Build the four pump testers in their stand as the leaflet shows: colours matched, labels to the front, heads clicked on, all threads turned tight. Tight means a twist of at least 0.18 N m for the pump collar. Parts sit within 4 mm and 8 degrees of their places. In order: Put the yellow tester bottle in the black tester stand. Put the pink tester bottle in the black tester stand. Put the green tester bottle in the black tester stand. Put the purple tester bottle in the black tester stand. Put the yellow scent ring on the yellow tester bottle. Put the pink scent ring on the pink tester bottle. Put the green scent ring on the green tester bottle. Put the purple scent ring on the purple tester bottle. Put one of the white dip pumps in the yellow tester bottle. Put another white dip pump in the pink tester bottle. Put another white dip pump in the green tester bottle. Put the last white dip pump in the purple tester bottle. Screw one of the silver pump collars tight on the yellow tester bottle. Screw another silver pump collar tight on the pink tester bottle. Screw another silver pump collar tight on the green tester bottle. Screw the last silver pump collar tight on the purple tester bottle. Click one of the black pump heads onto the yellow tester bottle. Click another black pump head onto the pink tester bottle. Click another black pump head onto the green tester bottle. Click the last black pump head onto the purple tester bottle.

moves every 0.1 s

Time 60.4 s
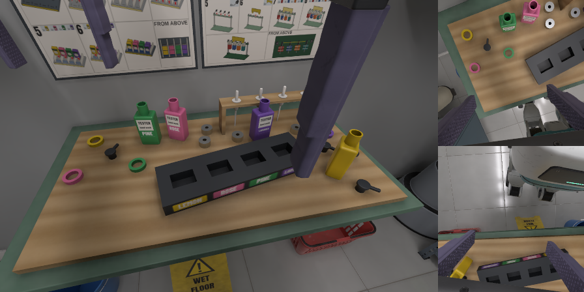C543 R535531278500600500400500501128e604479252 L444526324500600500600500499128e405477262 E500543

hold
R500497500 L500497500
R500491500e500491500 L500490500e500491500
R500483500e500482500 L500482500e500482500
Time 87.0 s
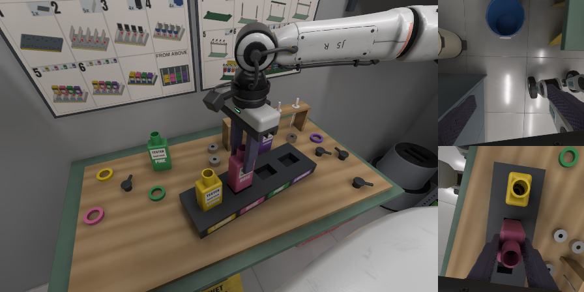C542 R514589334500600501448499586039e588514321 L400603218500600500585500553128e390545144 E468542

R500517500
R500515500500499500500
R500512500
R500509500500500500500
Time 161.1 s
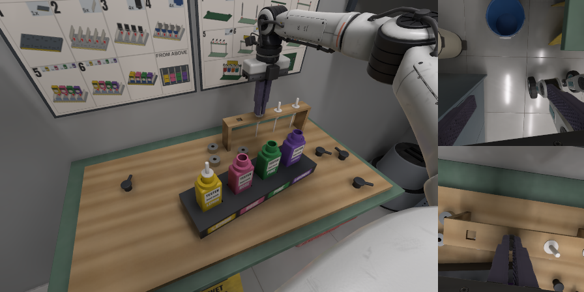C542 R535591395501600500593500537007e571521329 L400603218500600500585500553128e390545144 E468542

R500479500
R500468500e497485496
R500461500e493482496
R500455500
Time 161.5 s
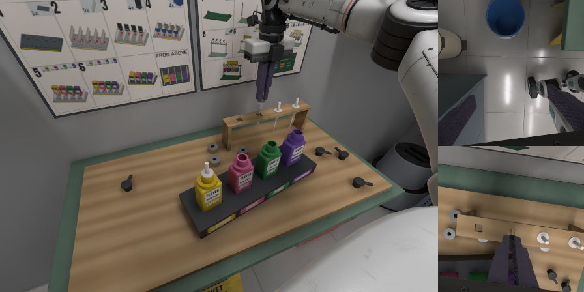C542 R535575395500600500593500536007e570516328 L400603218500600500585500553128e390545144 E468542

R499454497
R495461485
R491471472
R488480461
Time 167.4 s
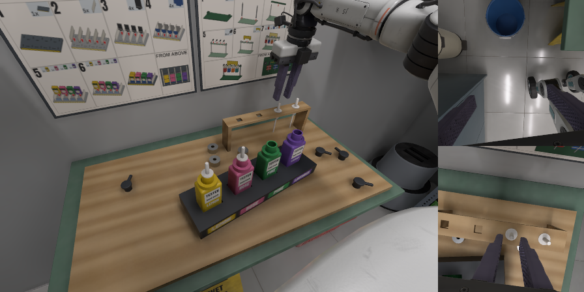C542 R552581401496600509593500537030e582518325 L400603218500600500585500553128e390545144 E468542

hold
hold
hold
R500509502
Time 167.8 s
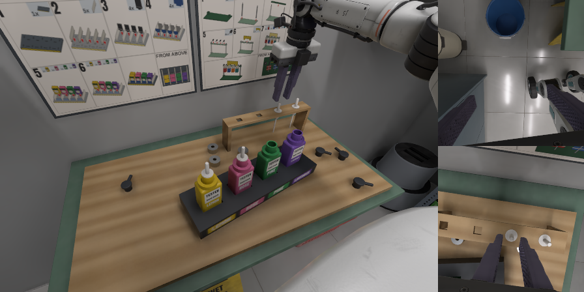C542 R552581401496599510593500537030e583519325 L400603218500600500585500553128e390545144 E468542

R500517503
R500519502
R500517501
R500514500
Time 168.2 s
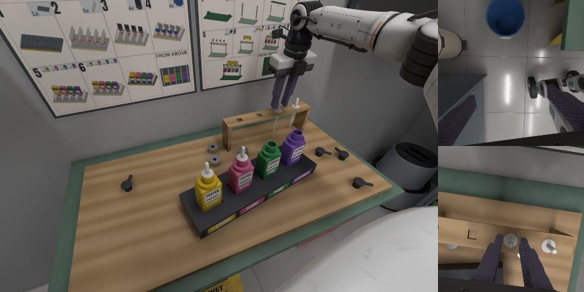C542 R552589402496599510593500537030e583522326 L400603218500600500585500553128e390545144 E468542

R500510500
hold
R500501500
R500500500500500500470
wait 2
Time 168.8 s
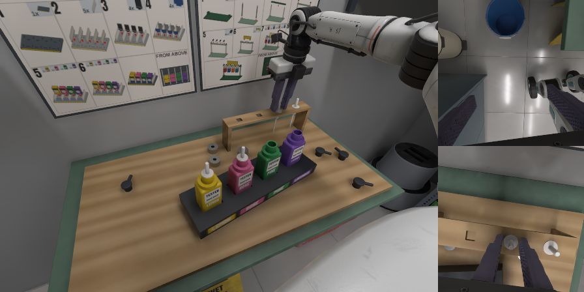C542 R552591402496599510593500537030e583523326 L400603218500600500585500553128e390545144 E468542

hold
hold
hold
hold
hold
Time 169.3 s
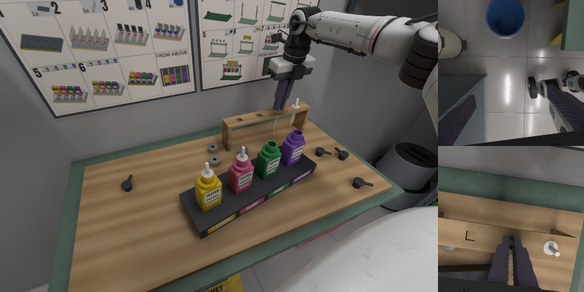C542 R552591402496599510593500537007e583523326 L400603218500600500585500553128e390545144 E468542

R500489500
R500477500
R500466500500498500500e495485498
R500459500500495500500
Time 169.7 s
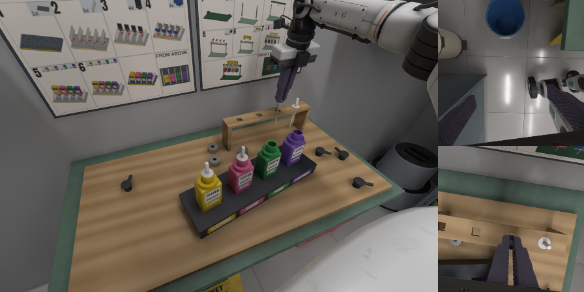C542 R552580402496599510592500539007e582519325 L400603218500600500585500553128e390545144 E468542

R499453499500493500500
R498452495500492500500
R494461481500491499500
R490473467500491499500
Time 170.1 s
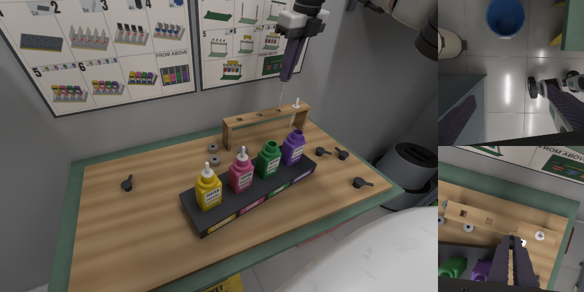C542 R550561396495599510586499550007e582511323 L400603218500600500585500553128e390545144 E468542

R487482457499492500500
R485487452499492501500
R484490450499492500500
R484490450498492500500e520500487
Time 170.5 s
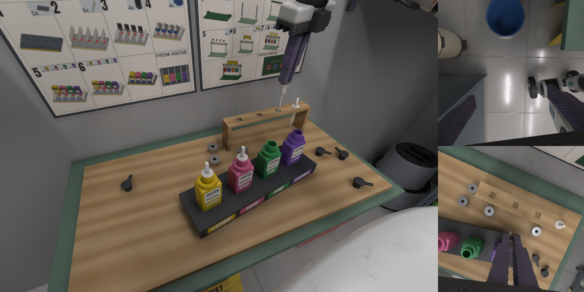C542 R544555376494599510580498561007e594511317 L400603218500600500585500553128e390545144 E468542

R484490450498492501500e516500489
R484491450498492500500e513501490
R484494450498491500500e510501492
R484499453499491500500
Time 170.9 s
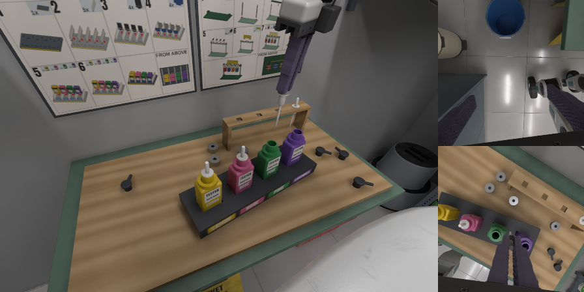C542 R537551354493599509571499571007e601511312 L400602218500600500585500553128e390545144 E468542

R488513465499492500500
R494529480498492500500
R497538492498494501500
R499539498499496501500
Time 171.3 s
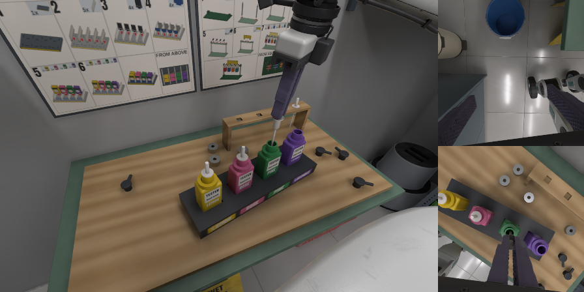C542 R534561347492599507564499577007e604516311 L400602218500600500585500553128e390545144 E468542

R500532499
R500523499
R499512500
hold
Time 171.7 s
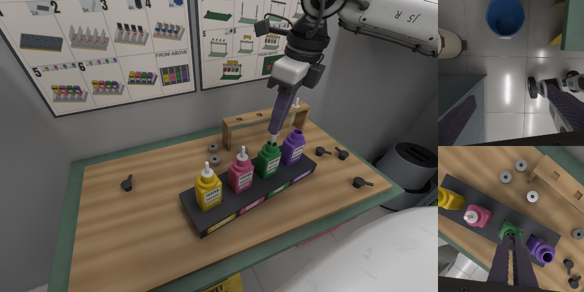C542 R534572346492599507563500578007e606520311 L400602218500600500585500553128e390545144 E468542

hold
hold
R501507500
R501514499
R501517500
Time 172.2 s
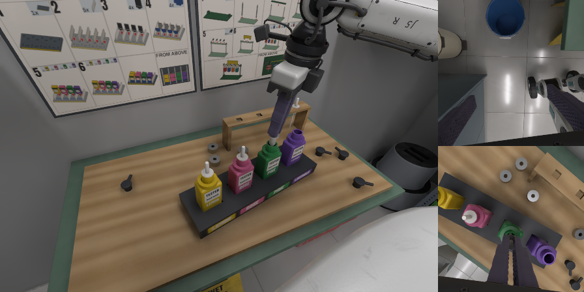C542 R534575346492599507563500578007e607522310 L400602218500600500585500553128e390545144 E468542

R500516500
R500512500
R500508500
R500504500
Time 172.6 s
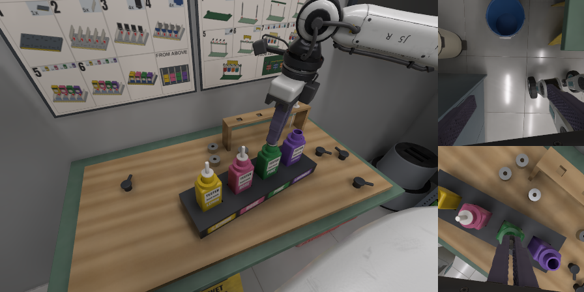C542 R534581346492599507563500578007e607523310 L400602218500600500585500553128e390545144 E468542

R500502500
hold
hold
R500500500500500500523
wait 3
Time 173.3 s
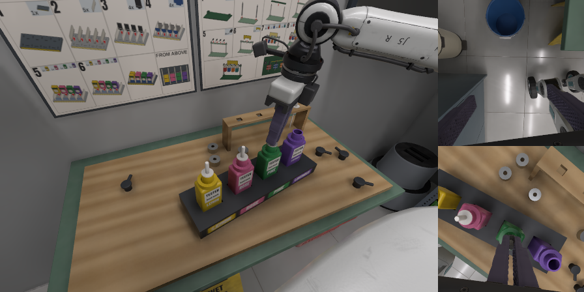C542 R534581346492599507563500578013e607524310 L400602218500600500585500553128e390545144 E468542

hold
hold
hold
hold
R500490500e498493500
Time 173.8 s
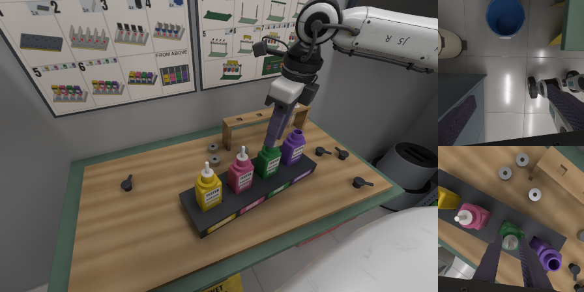C542 R534581346492599507563500578030e607524310 L400602218500600500585500553128e390545144 E468542

R501479501
R504474507501501501500
R508475515
R515484528502502502500
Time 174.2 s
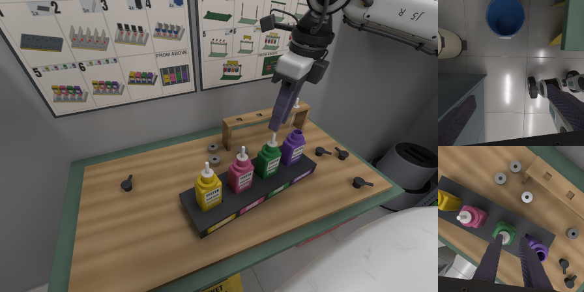C542 R537570351490599508563500577030e607521310 L400603218500600500585500553128e390545144 E468542

R521494539502503502500
R525502544502503503500
R526504545503503503500
R526504546503503502500
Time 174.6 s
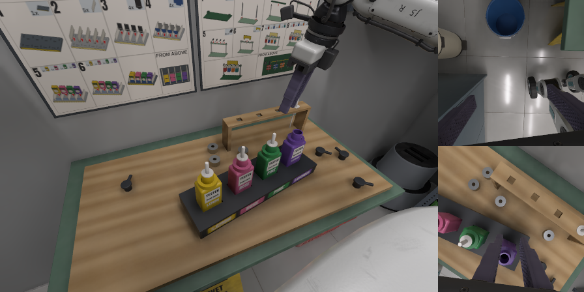C542 R547570368487598511567501575030e607523310 L400603218500600500585500553128e390545144 E468542

R525504546504503502500e495496504
R526504546504503502500
R526504546504503502500
R525505546503504502500
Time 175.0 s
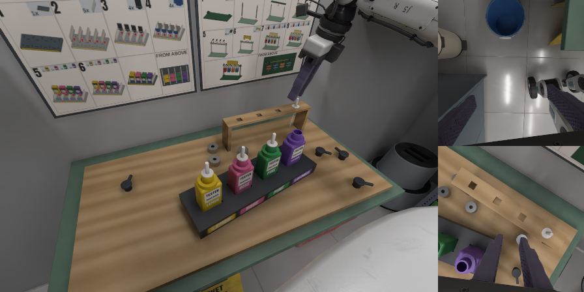C542 R558572388484597515570501572030e604521313 L400603218500600500585500553128e390545144 E468542

R524505545504504502500
R522508540504503502500
R519512534504503502500
R511515523504503502500
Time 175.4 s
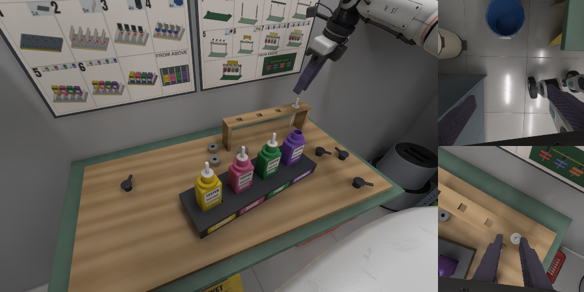C542 R569576406480596521574500567030e596521319 L400603218500600500585500553128e390545144 E468542

R505516512503502502500
R502510505502502501500
hold
hold
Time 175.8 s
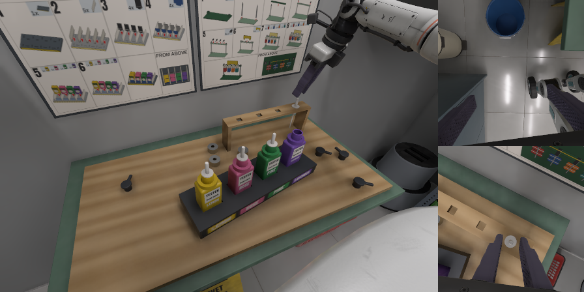C542 R569580408479595523575500566030e596523319 L400603218500600500585500553128e390545144 E468542

hold
R500509501
R500517502
R500519502
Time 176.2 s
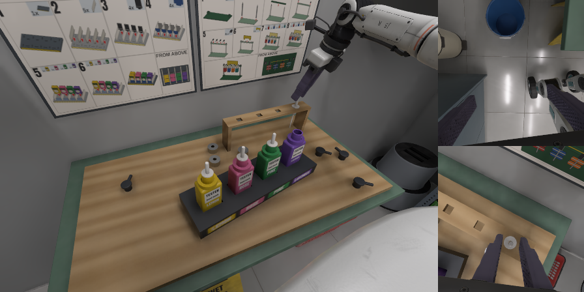C542 R569585409480595523575500566030e596524319 L400603218500600500585500553128e390545144 E468542

R500517501
R500513500
R500510499
R500505500
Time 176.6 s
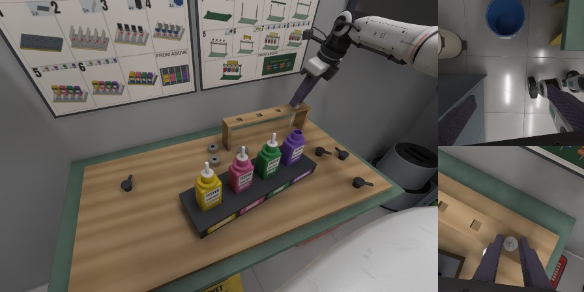C542 R569590409480595523575500566030e596526319 L400603218500600500585500553128e390545144 E468542

hold
hold
R500500500500500500470
hold
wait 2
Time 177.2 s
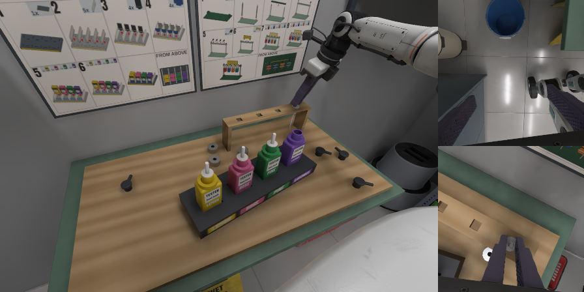C542 R569590409480595523575500566015e596526319 L400603218500600500585500553128e390545144 E468542

hold
hold
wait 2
R500490500
R500479500e498490499
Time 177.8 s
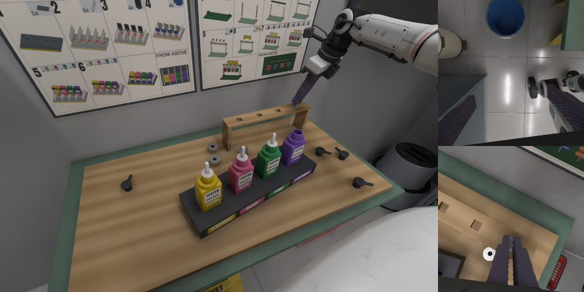C542 R569587409480595523575500566007e596526319 L400603218500600500585500553128e390545144 E468542

R499468500
R500461500
R499455500
R499454497
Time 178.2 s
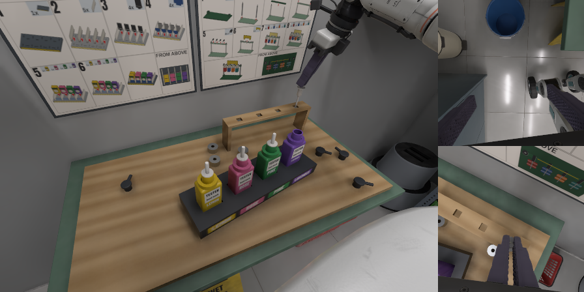C542 R569569409479595523575500566007e594519320 L400603218500600500585500553128e390545144 E468542

R495460486
R492470473
R489479462
R487485455
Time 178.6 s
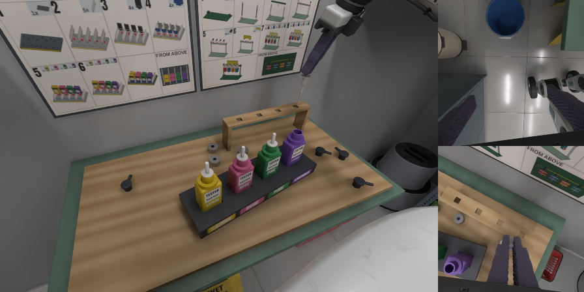C542 R565557396480595524575499566007e601517314 L400603218500600500585500553128e390545144 E468542

R486489453
R486490452
R486490452
R485490452
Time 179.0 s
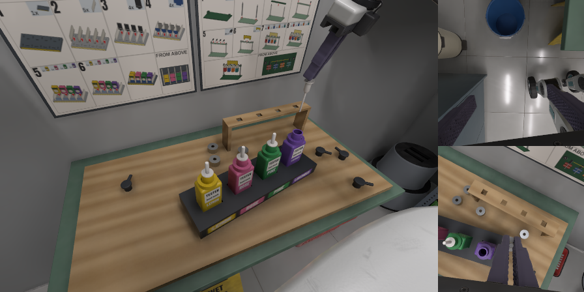C542 R559552375480595525576499566007e611523306 L400603218500600500585500553128e390545144 E468542

R485494453
R487501457
R491516471
R495530485
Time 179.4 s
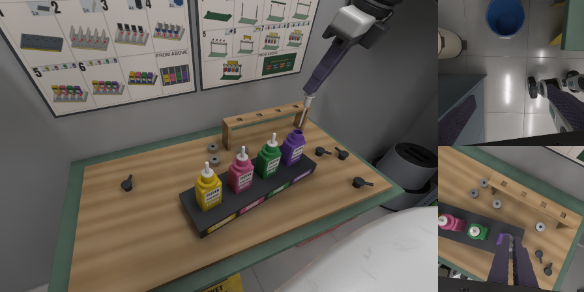C542 R554555360480595524575499566007e616529302 L400603218500600500585500553128e390545144 E468542

R498538495
R500538498
R500530499
R500521500
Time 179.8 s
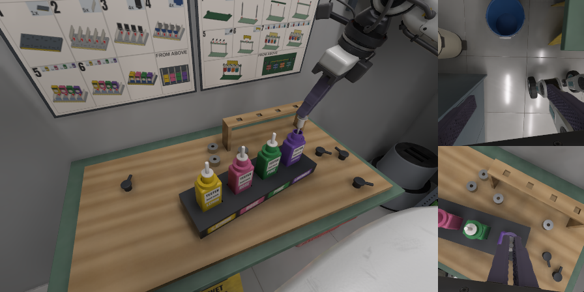C542 R554570359480595523575500566007e619536298 L400603218500600500585500553128e390545144 E468542

R500511500
hold
hold
hold
R500507500
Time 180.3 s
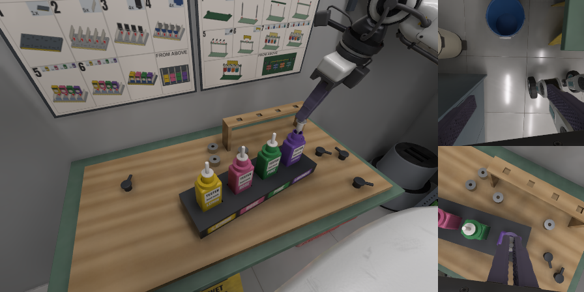C542 R554571359480595523575500566007e619537297 L400603218500600500585500553128e390545144 E468542

R500514501
R500517501
R500515500
R500512500
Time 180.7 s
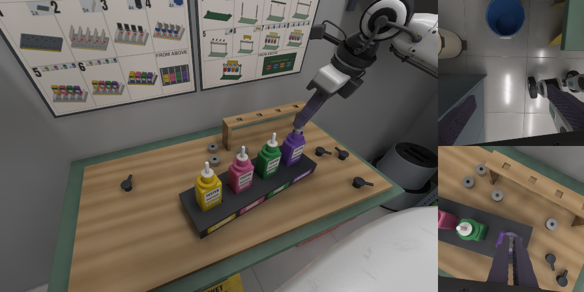C542 R554578359480595523575500566007e620538296 L400603218500600500585500553128e390545144 E468542

R500509500
R500505500
hold
hold
